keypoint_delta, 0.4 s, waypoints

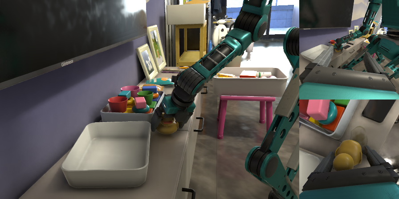R 43 365 836, -32 83 46, 90 12 41, 94. L 328 69 413, -34 7 94, 94 6 33, 94. Camera 752, -1 31 95, 100 4 0

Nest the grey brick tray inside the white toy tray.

R504480495501499500501499500
